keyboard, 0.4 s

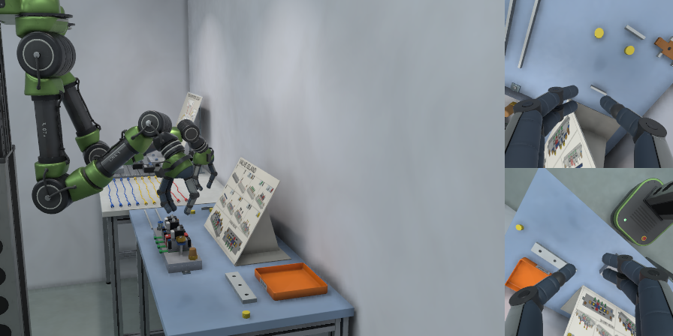R -200 412 1426, 0 100 0, -88 0 47, 35, tips 0 -26 146, 12 26 146, -12 26 147. L -193 513 2090, -1 100 -2, 76 2 65, 29, tips 0 24 145, 12 -22 147, -12 -22 147. Base. Camera 1453, 0 21 98, 100 0 0

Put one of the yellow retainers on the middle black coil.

L> d17 f57 w77 q5
